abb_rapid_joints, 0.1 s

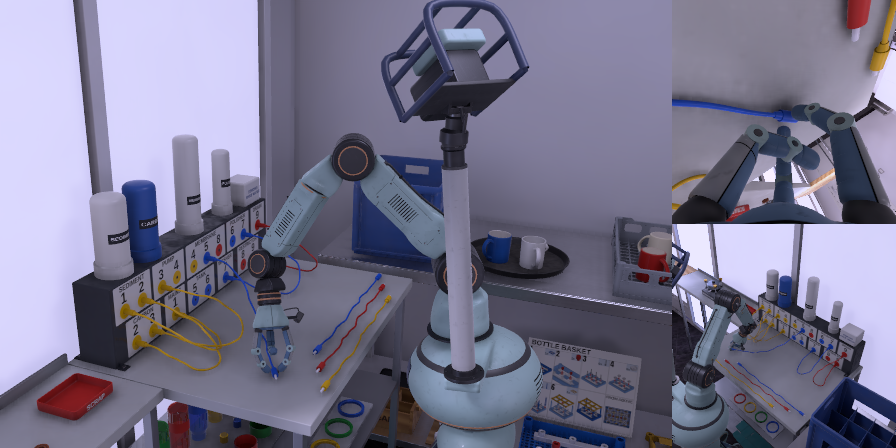R joints -19 32 111 37 44 -134, 360 248 18, -26 39 -88, -48 74 47, 28, tips 0 28 102, 16 9 146, -17 9 147. Torso joints 286. Base. Camera -283 1545 889, 33 -88 -33, -93 -36 2
MoveAbsJ [-18.5,32.1,110.8,36.8,44.3,-134.1], vmax, fine, tool0;
g_MoveTo 27.9;
Set_thumb [0.0,28.1,102.1];
Set_index [16.2,9.4,146.1];
Set_middle [-16.6,9.2,146.7];
Set_torso [285.8];
Set_base [0.0,0.0,0.0];

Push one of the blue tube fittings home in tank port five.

MoveAbsJ [-18.5,32.8,110.8,37.3,43.6,-134.7], vmax, fine, tool0;
g_MoveTo 27.6;
Set_thumb [0.0,28.0,102.2];
Set_index [16.0,8.7,145.6];
Set_middle [-16.6,9.1,146.7];
